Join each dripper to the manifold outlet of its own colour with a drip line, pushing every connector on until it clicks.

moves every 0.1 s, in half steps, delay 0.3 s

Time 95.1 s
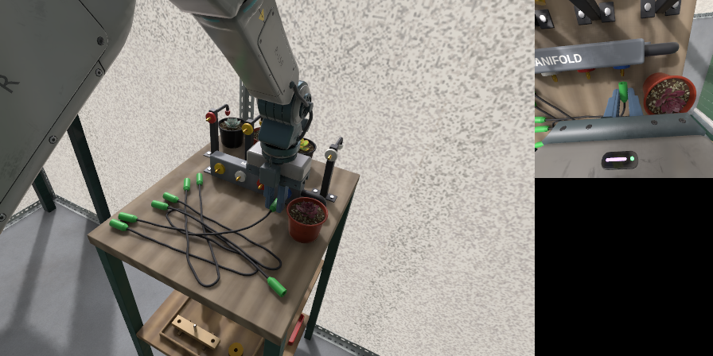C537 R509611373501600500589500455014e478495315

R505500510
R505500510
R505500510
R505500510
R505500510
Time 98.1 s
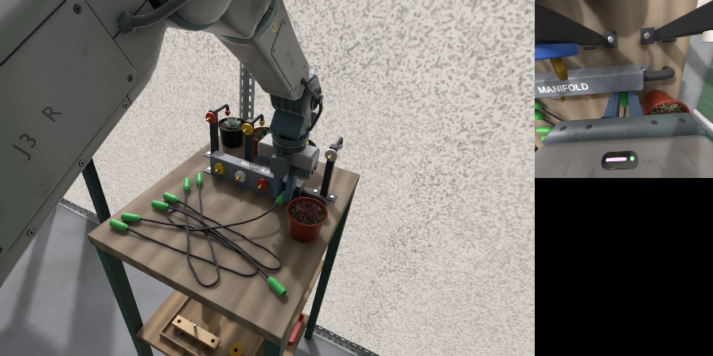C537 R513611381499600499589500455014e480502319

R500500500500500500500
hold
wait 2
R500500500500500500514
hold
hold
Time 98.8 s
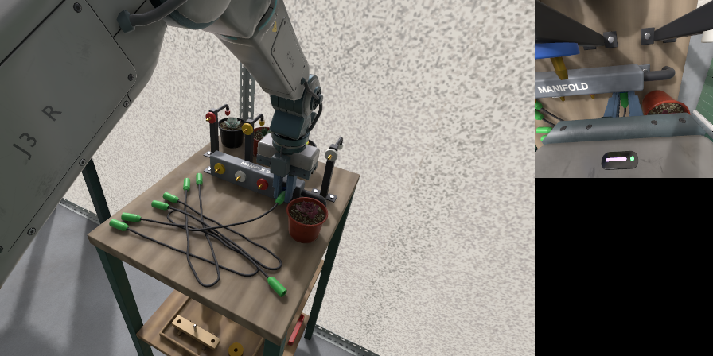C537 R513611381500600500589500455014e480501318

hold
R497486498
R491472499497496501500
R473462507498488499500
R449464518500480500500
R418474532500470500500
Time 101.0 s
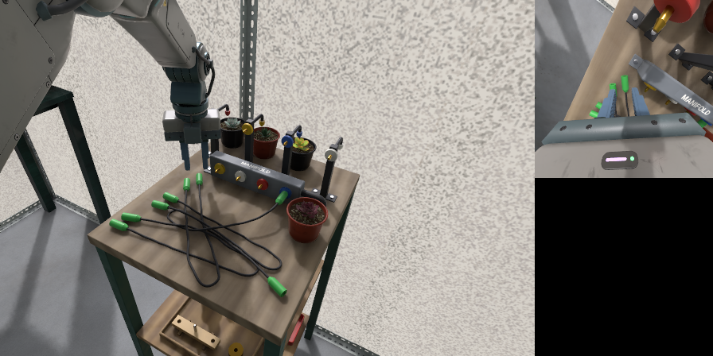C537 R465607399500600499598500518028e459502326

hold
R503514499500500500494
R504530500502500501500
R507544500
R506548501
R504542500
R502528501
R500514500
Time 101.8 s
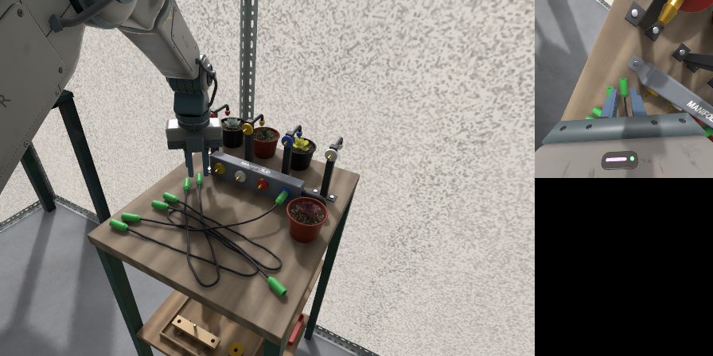C537 R466615399500600500598500518022e460506328

hold
R500500500
R500500500500500500478
hold
hold
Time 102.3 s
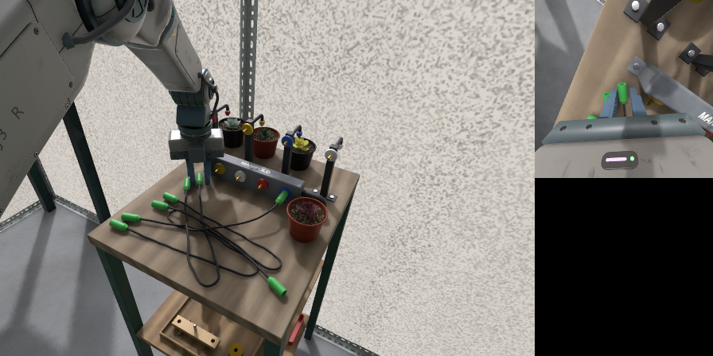C537 R466618400500600500598500518022e460508329

hold
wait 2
R501484498500504500500
R501466494500510500500
R504444481502528501500
R507438469502548501500
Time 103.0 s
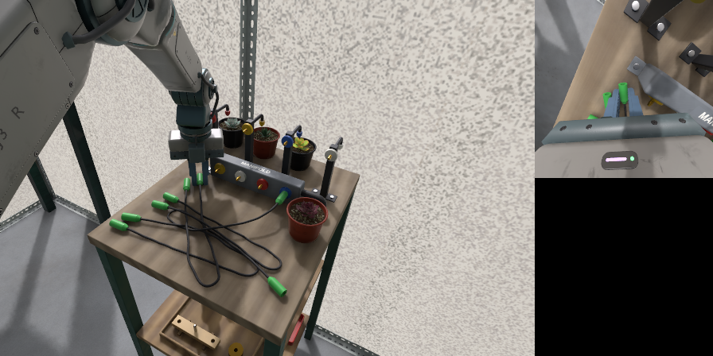C537 R466618399500600500599500517014e460507328

R513450459500568500500
R514476457500576500500
R517506473500564500500
R519526492500542500500
R515532509500520500500
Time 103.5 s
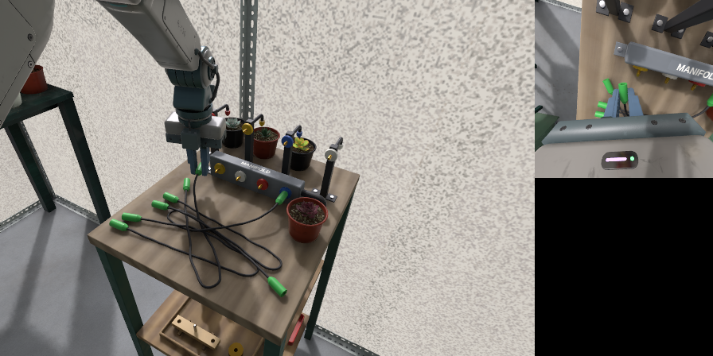C537 R469606392500600501596500473014e457495322

R512528514500508500500
R507514511
R502506504
hold
hold
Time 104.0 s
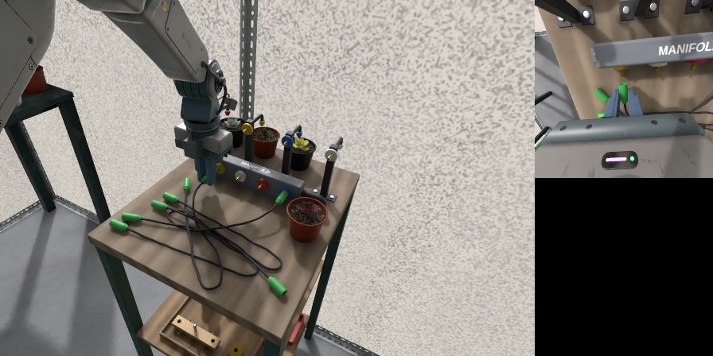C537 R472612393500600501589500454014e457499324

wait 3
R502500501
R502498504
R503498507
R504500509
R505500510
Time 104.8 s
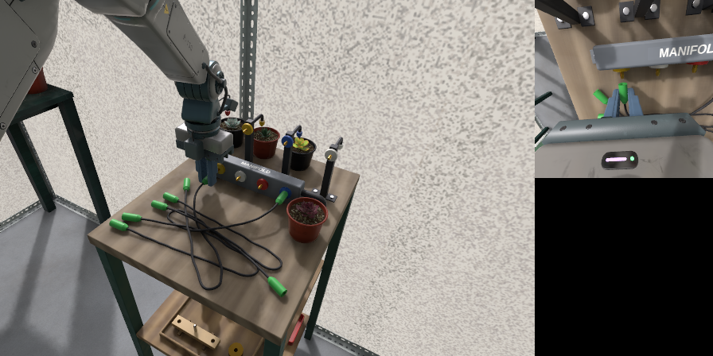C537 R472612393500600501589500454014e457499324

R507500511
R507500511
R505502510
R505500510
R506498513
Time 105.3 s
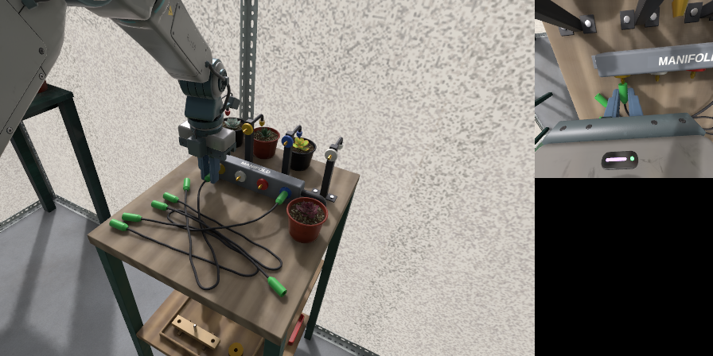C537 R473612395500600501589500454014e458501326

R508500514503500499500
R510500518504500498500
R511500521
R512500523507500497500
R514500527
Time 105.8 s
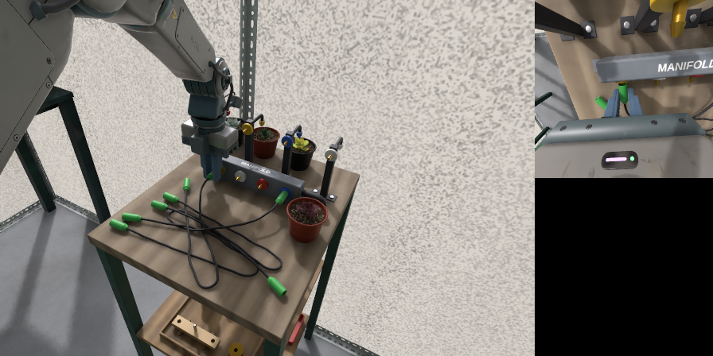C537 R474612397500600500589500454014e458503327

R515500530
R517500534509500496500
R518500532
R519500535
R502504504500500500500
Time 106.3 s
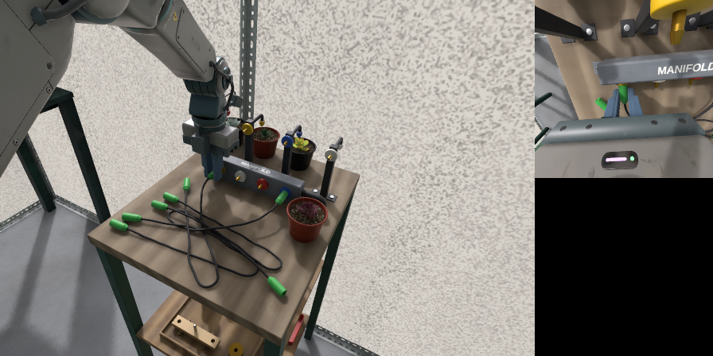C537 R475612398500600500589500454014e459505327

hold
hold
hold
R502504501
R499504502
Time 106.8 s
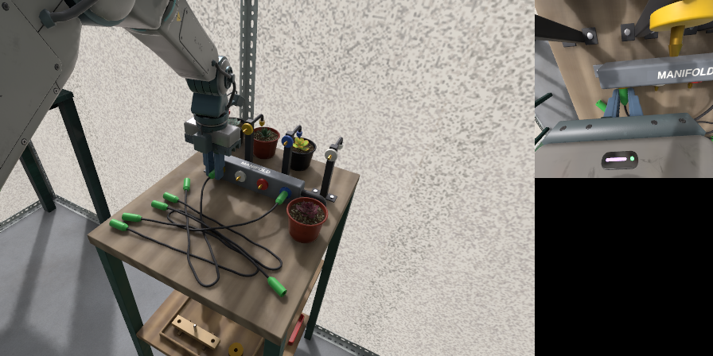C537 R475612399500600500589500454014e459505327

R500504500
R498504496
R495504492497500501500
R495504492497500501500
hold
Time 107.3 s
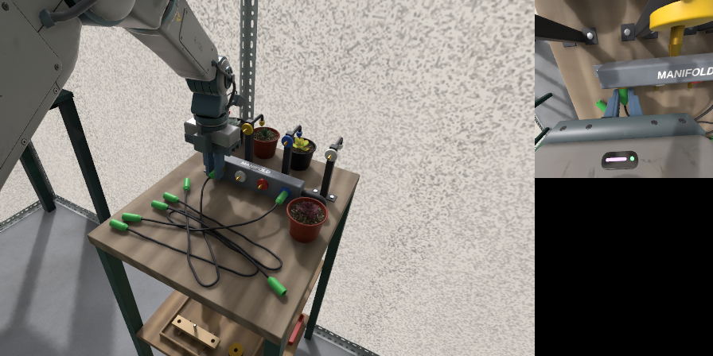C537 R475612399500600500589500454014e459504327

hold
R500498500500500500500
hold
hold
hold
R500500500
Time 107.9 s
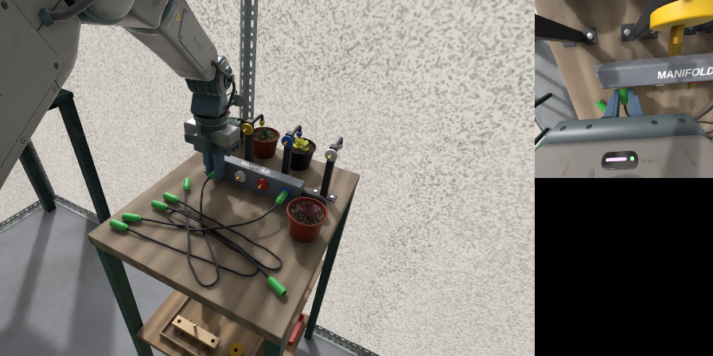C537 R475612399501600500589500454014e459504327

hold
hold
hold
R500500500500500500514
hold
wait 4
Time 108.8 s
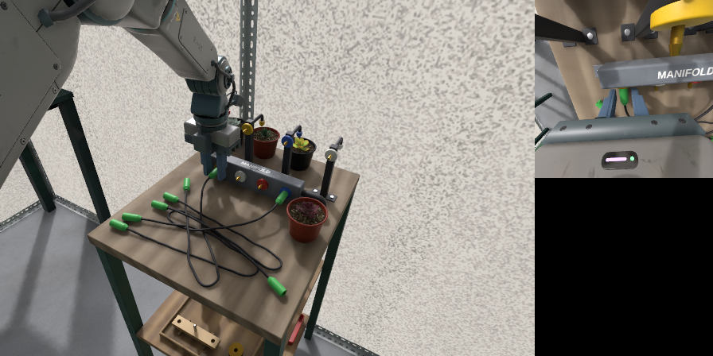C537 R475612399501600500589500454028e459504327

R496484495499498502500
R492468490497492501500
R484460484498476499500
R475466480500454500500
R464474474500428500500
R456482469500410500500
R451488466498400499500
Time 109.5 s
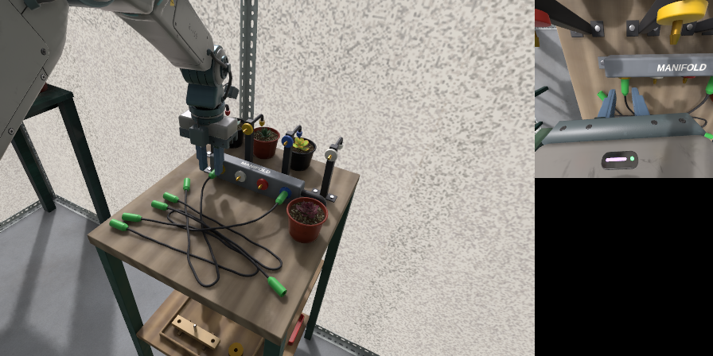C537 R472606396500600499595499470028e458499324

R449490465498398499500
R450490463500398500500
R452492464499402502500
R459500471497420501500
R472512481498440499500
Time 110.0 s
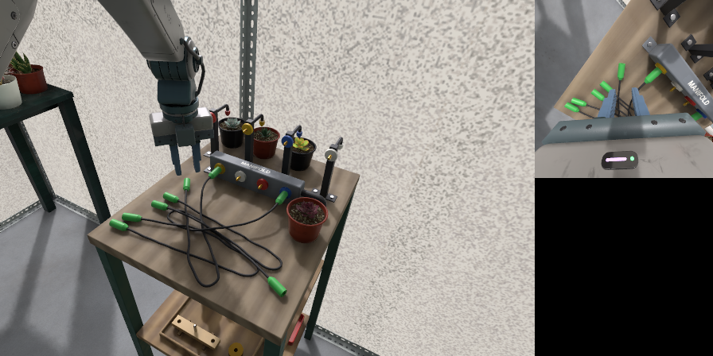C537 R460602387501600500586499551028e459490317

R483526490500466500500
R493532496500486500500
R499524497
R500510500
hold
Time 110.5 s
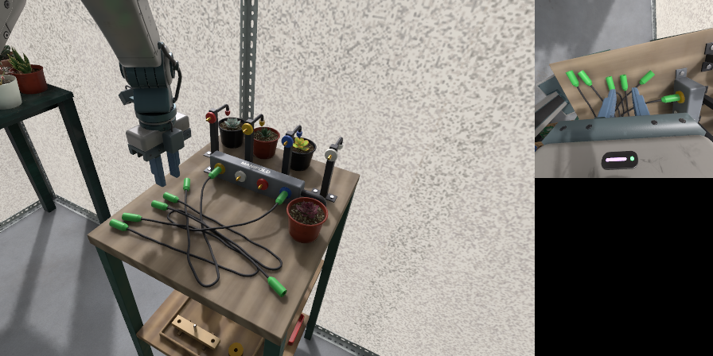C537 R454606383501600499554500584028e461490316

hold
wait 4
R502514501502496501495
R504530500501494503500
R504546500501492503500
R503550502
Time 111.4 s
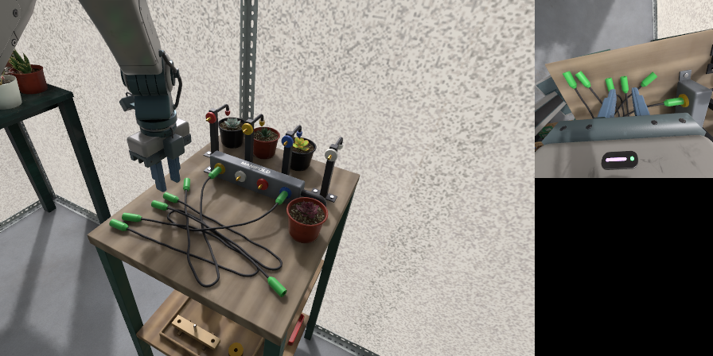C537 R454607383501600500554500584028e461490317

R502542501500496500500
R502528501
R501514498
hold
hold
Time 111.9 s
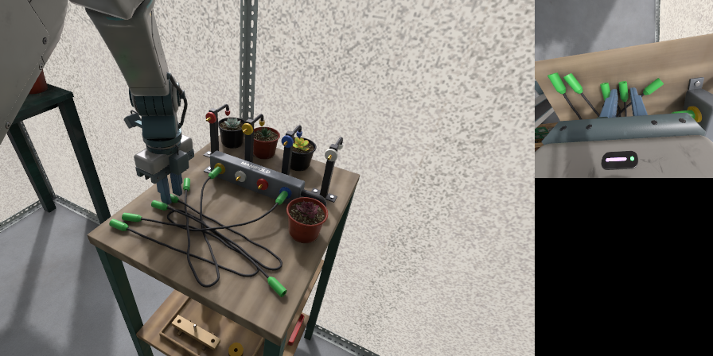C537 R454617383500600500550500587023e463497322

R500502500500500500477
hold
hold
hold
hold
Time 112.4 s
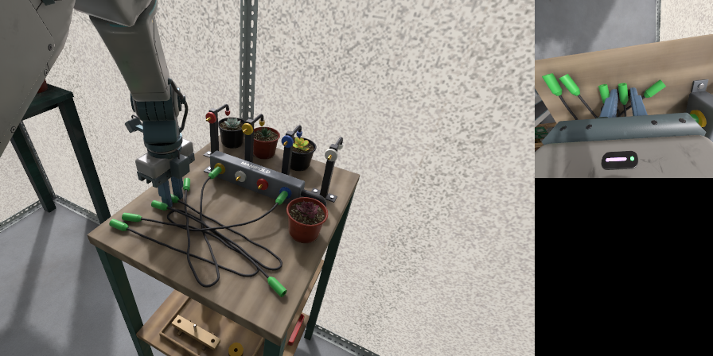C537 R454618383500600500550500587014e462497322

hold
R503482502502504501500
R506462501502510501500
R517438499502528501500
R531428495500548500500
R547436496501574503500
R556452496502590504500
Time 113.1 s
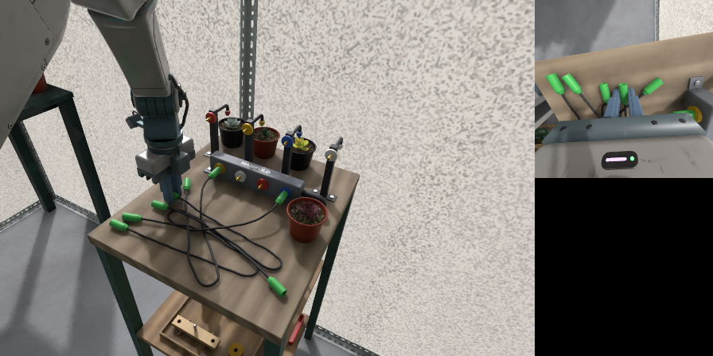C537 R455614383499600501554500584014e463493319

R565466497503600502500
R565468497503602502500
R565472497504602500500
R564480499503600499500
R558504505503584499500
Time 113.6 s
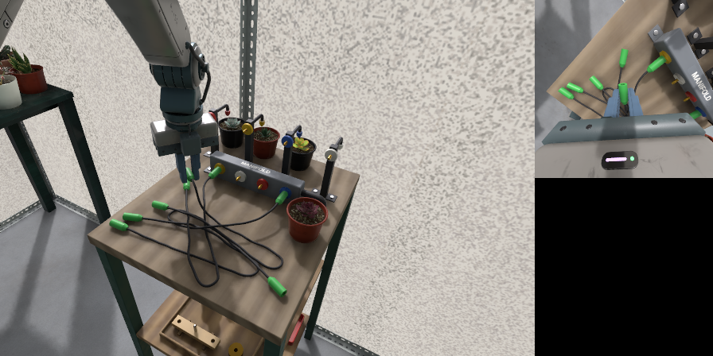C537 R468600382499600503596500528014e462485312

R547532512503564499500
R535558516501538498500
R522568518500518500500
R511558516
R505540510
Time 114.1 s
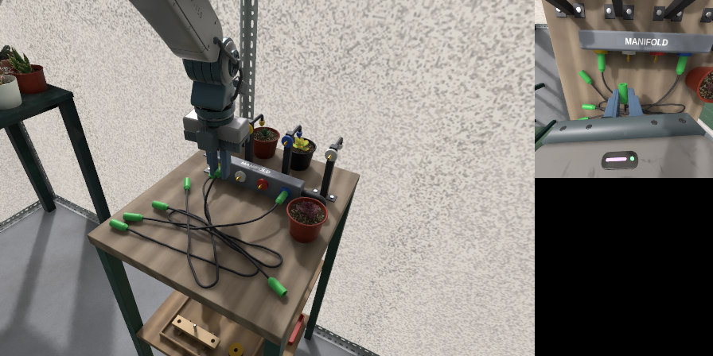C537 R482601383502600505590500457014e461489316

R501520505
hold
hold
hold
hold
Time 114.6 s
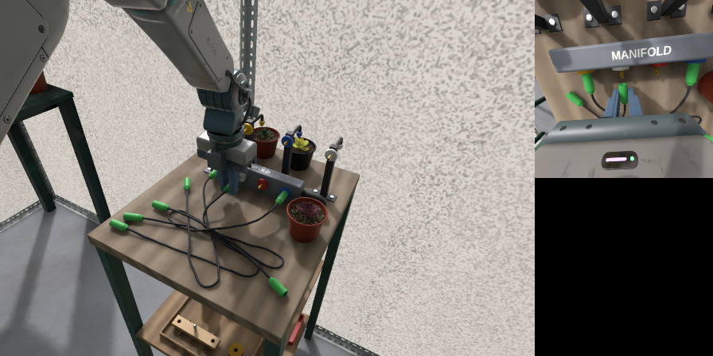C537 R485612386503600505589500454014e462495321

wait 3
R502500501
R502500504500502500500
R505500508
R504498509
R505498510
R505500510
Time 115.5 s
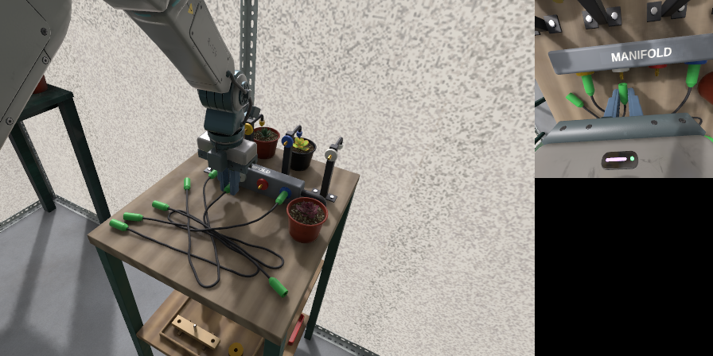C537 R485612387503600505588500453014e463496321

R507500511
R507500511
R507498511
R507500511
R508500514503500499500
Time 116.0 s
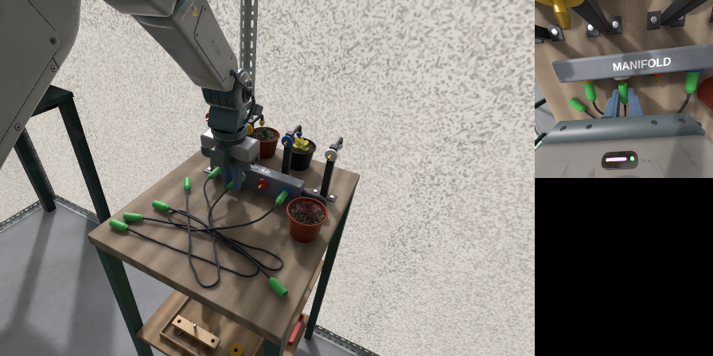C537 R486612390503600505588500453014e463498322

R509500517504500498500
R512500519
R513500522507500497500
R515500525
R515500530
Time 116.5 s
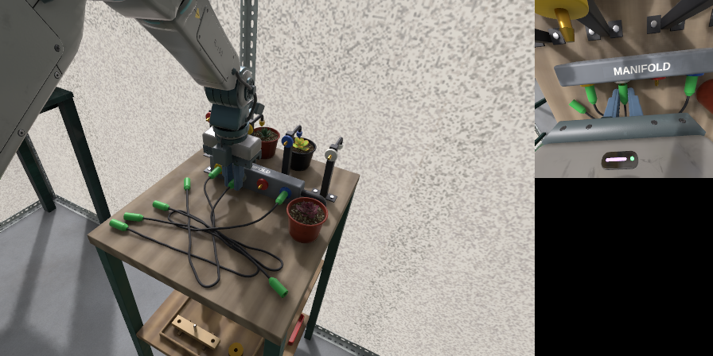C537 R487612391502600504588500453014e464499323

R517500534508500495500
R502504504500500500500
hold
hold
hold
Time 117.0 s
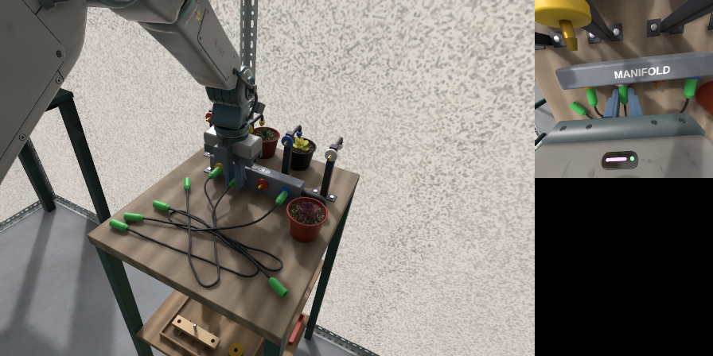C537 R487612392503600504588500453014e464500323

R498504499
hold
hold
R498504496
R495504492497500501500
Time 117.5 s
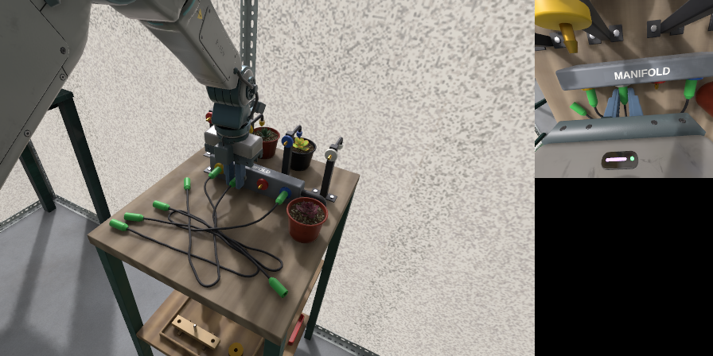C537 R487612392502600504588500453014e464500323

R495504490
hold
hold
R495504492
R498504496
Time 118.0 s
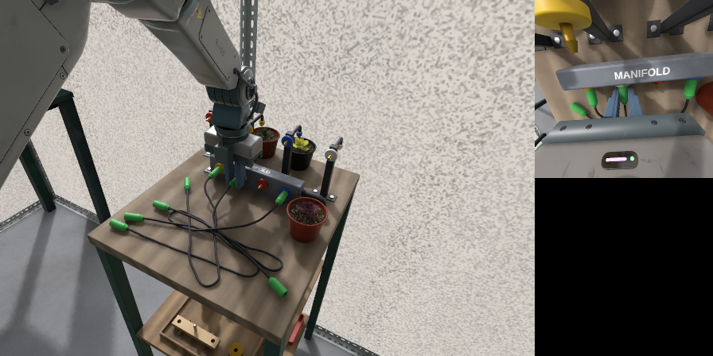C537 R487612392503600505588500453014e464499323

R500504500496498502500
R502504504499498502500
R505504508
R506504513
R509504517503500499500
R511504521
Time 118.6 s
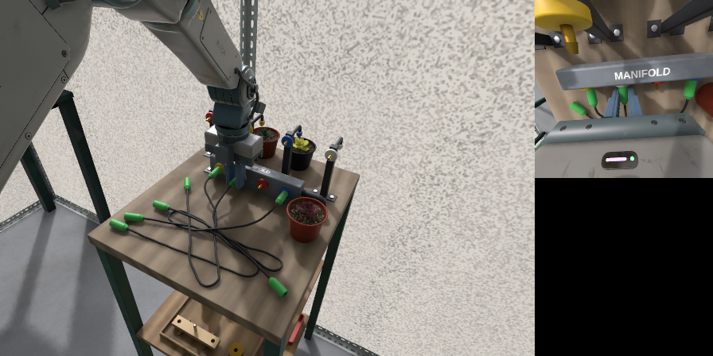C537 R487612392502600504589500454014e464500324

R513504524507500497500
R516504531
R517504534
R519504537509500496500
R521504538
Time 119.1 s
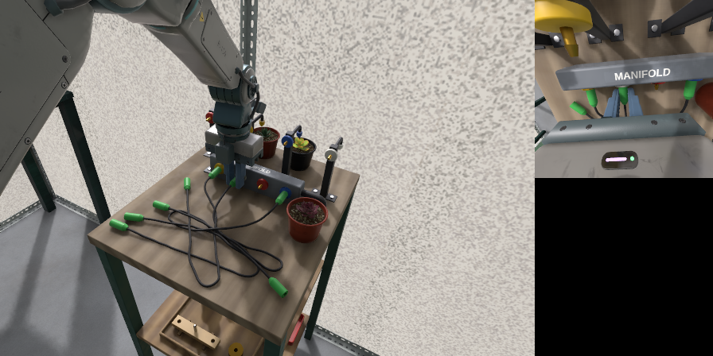C537 R487612392502600502589500454014e465502324

R521502538
R521502538510500495500
R520500540
R502504504500500500500
hold
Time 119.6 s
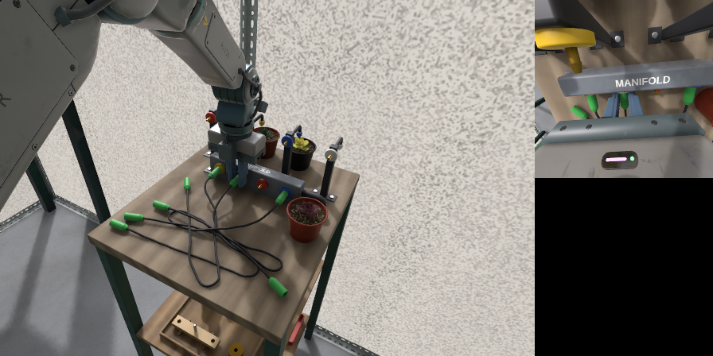C537 R488613394501600502589500454014e465504325

hold
hold
R503504507
hold
hold
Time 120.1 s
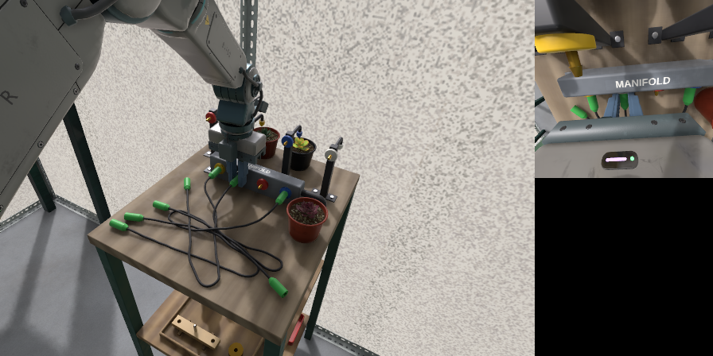C537 R488613394501600501589500454014e465503325

R502504501
R499504497500500500500
R498504496
hold
hold
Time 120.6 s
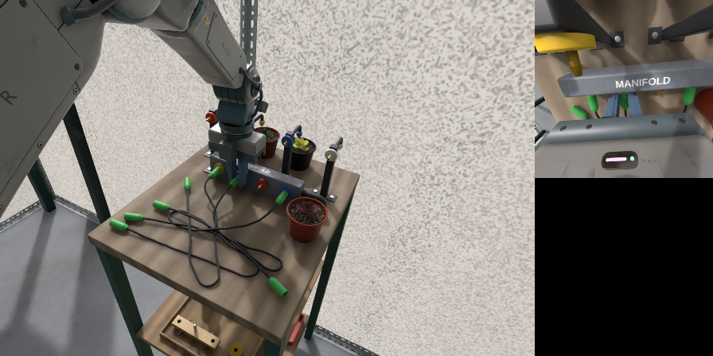C537 R488613394501600502589500454014e465503325

R500500500500500500500
hold
hold
hold
R500500500500500500514
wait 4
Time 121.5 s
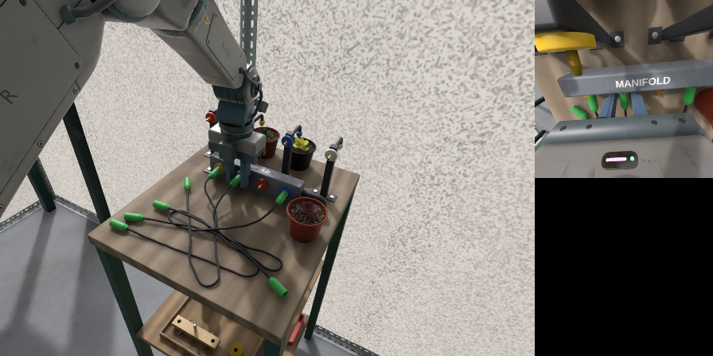C537 R488613394501600502589500454028e465503325

hold
R498486496500498500500
R491474492500494500500
R473462483500480500500
R454464472497462501500
R427472458497438501500
R406484446497420501500
R392488439498408499500
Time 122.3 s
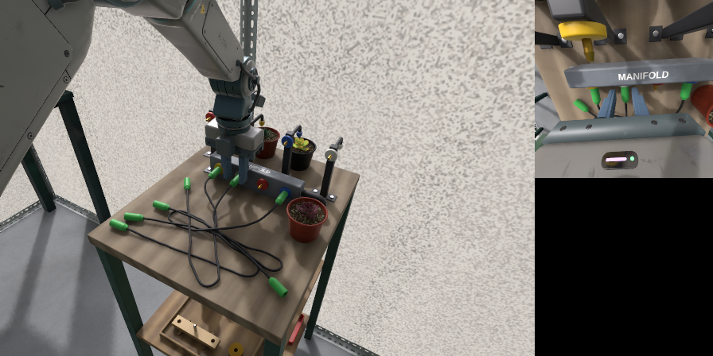C537 R485607392501600502593500463028e463496321

R388490437498404499500
R388490435498402499500
R388490435497404501500
R391490437497408501500
R400494442498414499500
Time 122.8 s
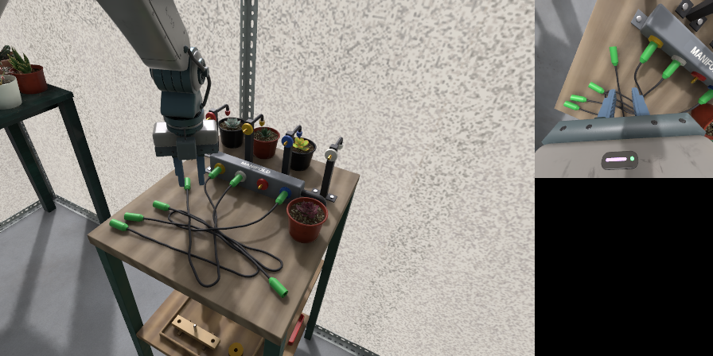C537 R460603378500600501594499535028e457484312

R420502454498430499500
R441514467500450500500
R469526481499472502500
R488532493
R498522499
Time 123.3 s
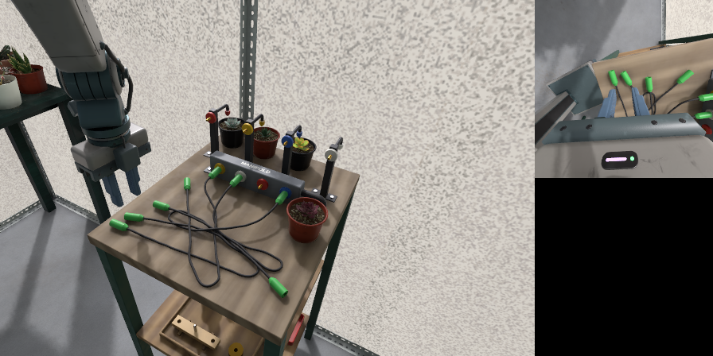C537 R436602363501600500547500588028e452478307

R500510500500500500500
hold
hold
hold
hold
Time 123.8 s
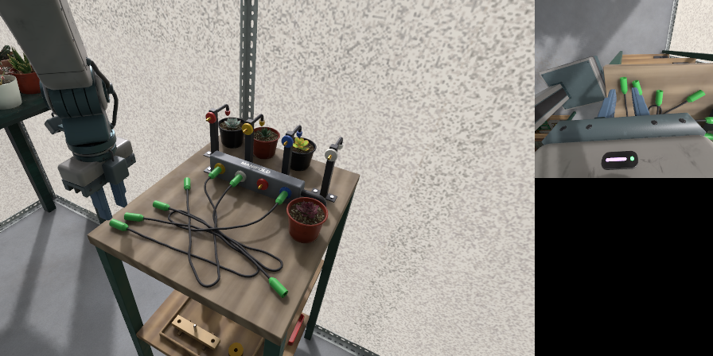C537 R434607362500600500539500592028e452480309

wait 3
R501512498500500500493
R504528498500502500500
R505544496
R504548498
R501540498
R500526500
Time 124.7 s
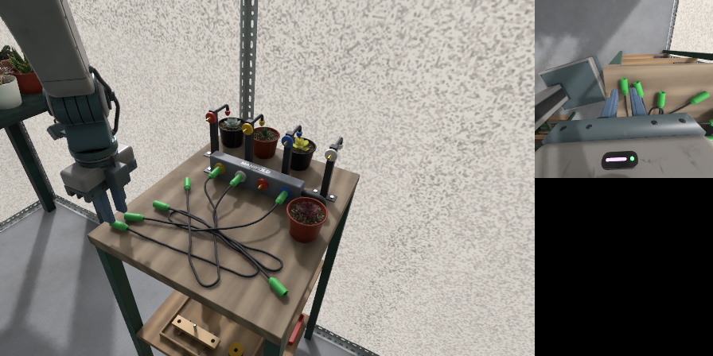C537 R434612361500600500540500592021e451483312

R502514501500500500479
hold
hold
hold
hold
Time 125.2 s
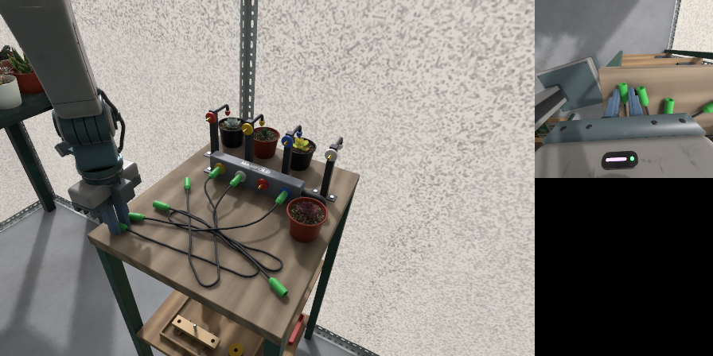C537 R434618361500600499540500592014e451486315

hold
R504486500502502501500
R511466502502508501500
R529442506500524500500
R554430511498542499500
R584436520500564500500
R606452522500582500500
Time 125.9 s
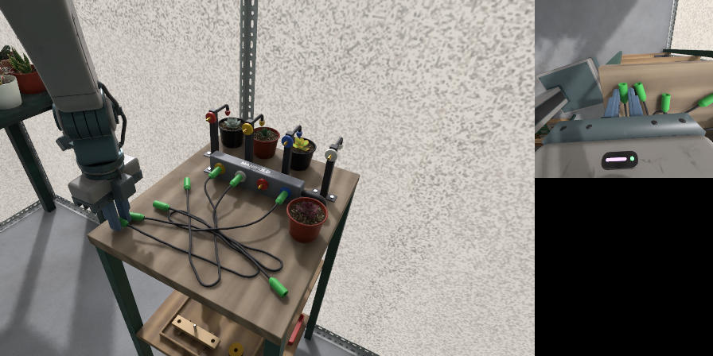C537 R437612361500600500546500589014e452482311

R618466525500592500500
R622470527500594500500
R623470528500596500500
R622470527500596500500
R619478527500592500500
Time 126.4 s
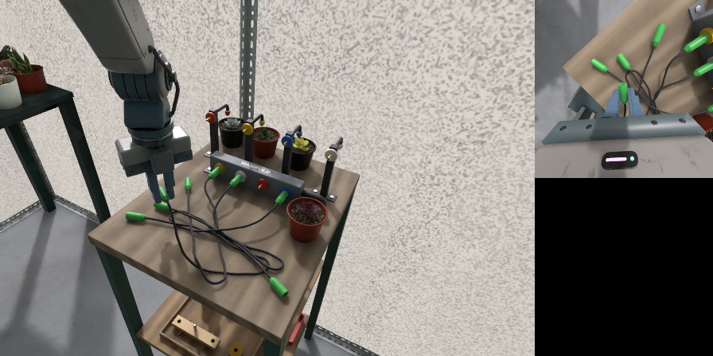C537 R462600367500600500592500538014e459478306

R611492529500586500500
R592520530500568500500
R570546528501548498500
R541564525501526498500
R523566521
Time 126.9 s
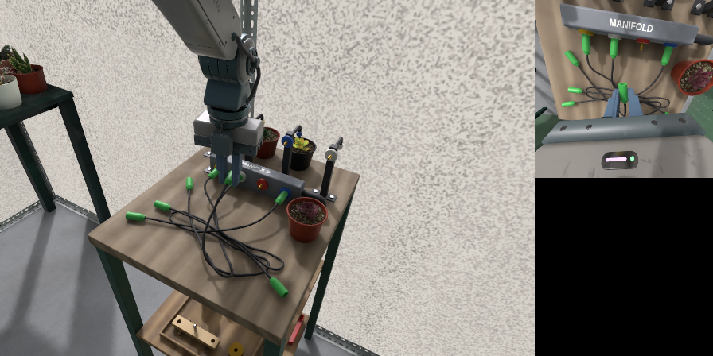C537 R491597375499600500593500464014e466484310

R510554515
R504536509500500500500
R501518505
hold
hold
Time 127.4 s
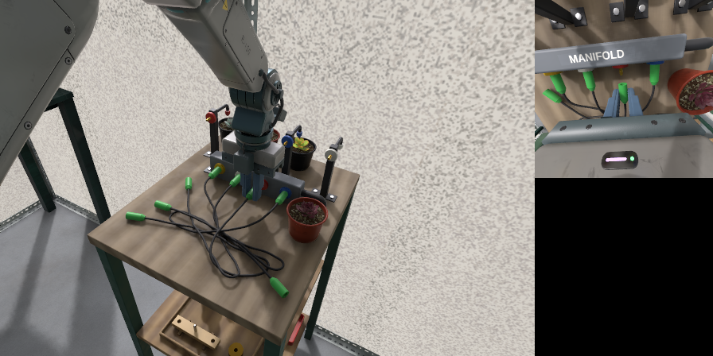C537 R497611380500600500588500453014e470495318

hold
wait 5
R502500504
R503500507
R505500510
R505500510
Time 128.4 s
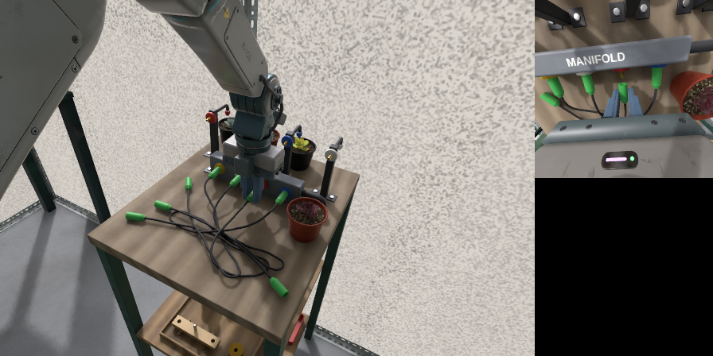C537 R497612380500600500588500453014e470496319

R507498511
R505498510
R505500510
R505500510
R507500511
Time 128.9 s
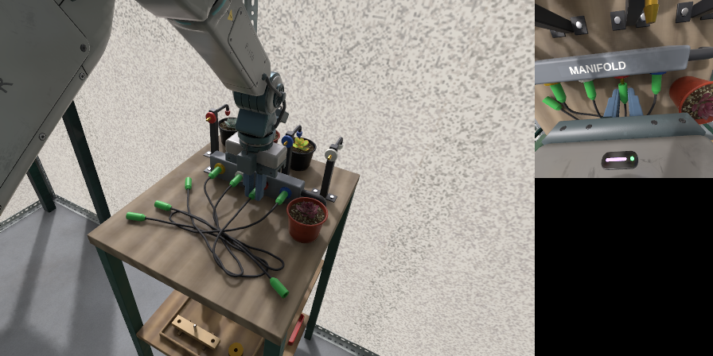C537 R498611383500600500588500453014e471498320

R508500514503502499500
R509500517
R509500520504500498500
R512500523
R514500527507500497500
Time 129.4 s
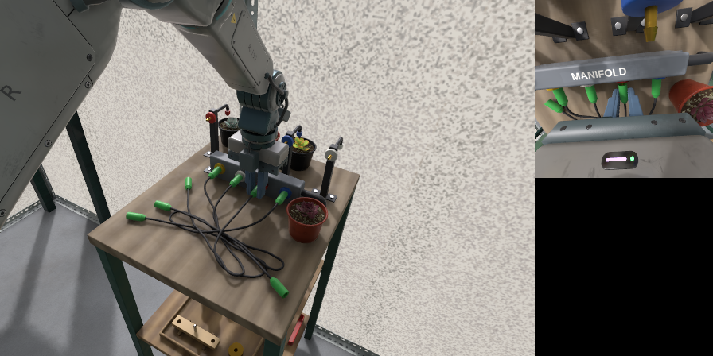C537 R499612384499600499588500452014e471500321

R515500530509500496500
R520500533
R520500536510500495500
R520498536
R502504504500500500500
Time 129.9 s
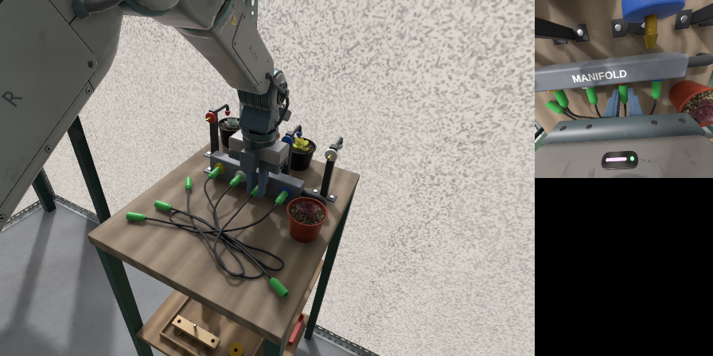C537 R499612385499600499588500453014e472501322

hold
hold
hold
hold
hold
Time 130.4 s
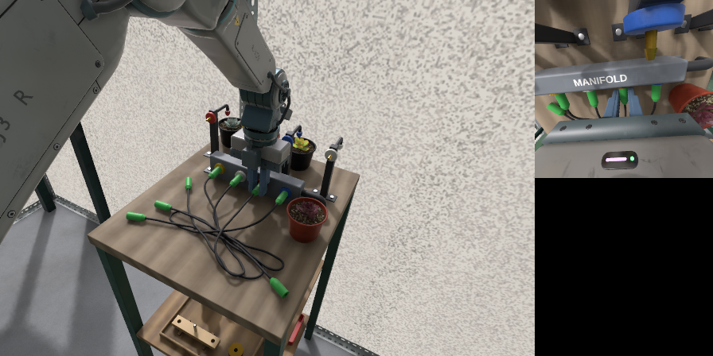C537 R500612386499600498588500453014e472501322

R501504498500500500500
R499504495
hold
hold
hold
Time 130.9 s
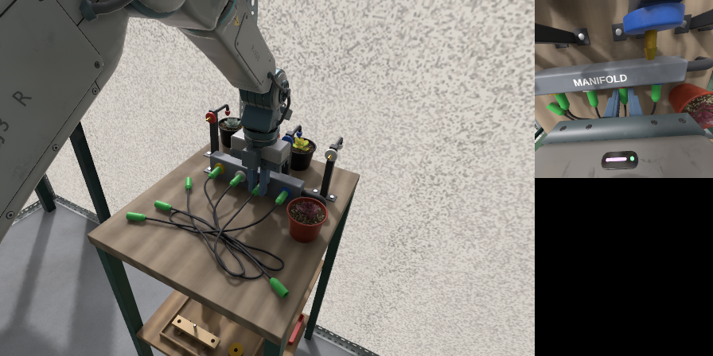C537 R500612386499600499588500453014e472501322

R500500500500500500500
hold
hold
hold
R500500500500500500514
hold
